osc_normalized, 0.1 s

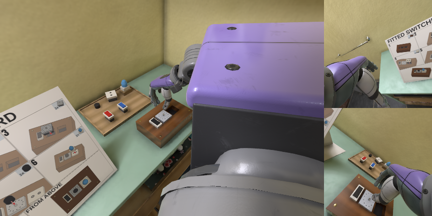R 254 -487 111, 1 0 -100, 93 -38 1, 21, tips 15 29 125, 24 65 125, 7 65 125, -10 40 66. L 420 193 266, 0 0 -100, -100 0 0, 96, tips 15 12 123, 21 -106 124, 4 -106 125, -13 -107 122. Base. Head -73 44. Camera 121 -78 501, 22 -69 -69, -95 -30 0

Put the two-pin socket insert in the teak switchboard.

[0.108, -0.025, 0.012, -0.005, -0.007, 0.103, -0.03, 0.000, -0.040, 0.000, 0.000, 0.034, 0.000, 0.000, 0.040, 0.000, 0.000, 0.000, 0.000, 0.000, 0.000, 0.000, 0.000, 0.000, 0.000, -1.00, 0.000, 0.000, 0.000, 0.000, 0.000, 0.000, 0.000, 0.000, 0.000, 0.000, 0.000, 0.000, 0.000, 0.000, 0.000, 0.000, 0.000]
